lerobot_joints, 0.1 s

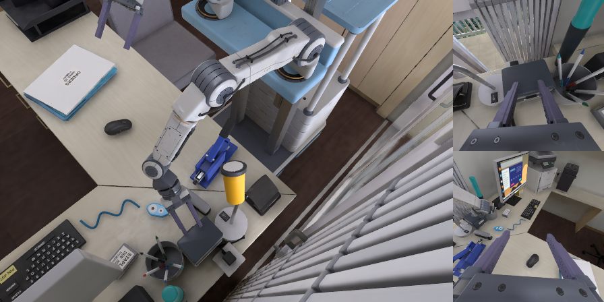R joints 20 -6 145 100 32 49, 674 -190 1219, 77 28 -57, 38 -92 5, 80. L joints -6 75 68 119 -54 132, 834 297 888, 12 70 -71, 99 -17 -1, 40. Torso joints 823. Camera 940 487 1855, -35 -28 -89, -71 71 5
{"right_j1.pos": 19.7, "right_j2.pos": -6.1, "right_j3.pos": 144.6, "right_j4.pos": 99.8, "right_j5.pos": 32.4, "right_j6.pos": 49.0, "right_grip.pos": 100, "left_j1.pos": -6.3, "left_j2.pos": 75.1, "left_j3.pos": 68.4, "left_j4.pos": 118.8, "left_j5.pos": -53.7, "left_j6.pos": 132.1, "left_grip.pos": 50, "t1.pos": 822.8}

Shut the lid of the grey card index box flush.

{"right_j1.pos": 19.7, "right_j2.pos": -6.1, "right_j3.pos": 144.6, "right_j4.pos": 99.8, "right_j5.pos": 32.4, "right_j6.pos": 49.0, "right_grip.pos": 100, "left_j1.pos": -11.3, "left_j2.pos": 73.1, "left_j3.pos": 67.7, "left_j4.pos": 123.3, "left_j5.pos": -57.8, "left_j6.pos": 131.3, "left_grip.pos": 100, "t1.pos": 822.9}
